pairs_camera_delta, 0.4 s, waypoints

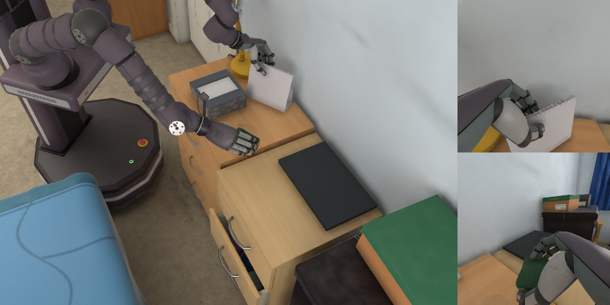R 55 -52 1439, 60 15 78, 69 39 -61, 67, tips 16 2 139, 21 80 140, 4 87 141, -13 93 136, -27 80 121. L 139 -301 1557, 44 80 41, -66 60 -46, 15, tips 15 -27 139, 21 -56 140, 4 -56 141, -12 -55 137, -28 -54 121. Camera 1169, 0 -62 -78

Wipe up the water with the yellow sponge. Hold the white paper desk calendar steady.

R: position x=-17 y=-42 z=+60 rotation rx=+0.2 ry=+0.2 rz=+0.1 grip=-15 thumb thumb_x=-1 thumb_y=+4 thumb_z=+0 index index_x=+0 index_y=+0 index_z=+0 middle middle_x=+0 middle_y=-4 middle_z=+0 ring ring_x=+0 ring_y=-2 ring_z=+0 little little_x=+0 little_y=+1 little_z=+0 | L: position x=+0 y=+1 z=+0 grip=-14 thumb thumb_x=+0 thumb_y=-5 thumb_z=-1 index index_x=+0 index_y=+2 index_z=+0 middle middle_x=+0 middle_y=+2 middle_z=-1 ring ring_x=+0 ring_y=+1 ring_z=+0 little little_x=+0 little_y=+0 little_z=+0
